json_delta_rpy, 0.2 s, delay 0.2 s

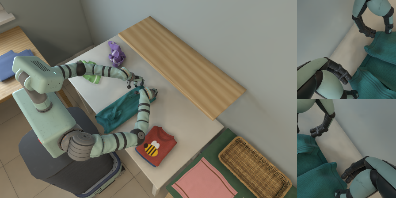R 619 -88 34, 0 0 -100, 97 24 0, 24, tips 12 21 105, 18 57 105, 3 58 105. L 610 52 34, 0 0 -100, -97 25 0, 23, tips 13 -22 104, 17 -57 105, 4 -57 105. Base. Camera 101 -643 1276, 34 39 -86, 76 -65 0

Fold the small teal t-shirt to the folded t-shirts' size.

{"right": {"position": {"x": -0.8, "y": -1.2, "z": -7.1}, "rotation": {"roll": -0.1, "pitch": 0.0, "yaw": 2.6}}, "left": {"position": {"x": 0.1, "y": -5.4, "z": -6.2}, "rotation": {"roll": -0.4, "pitch": 0.4, "yaw": -2.6}}}
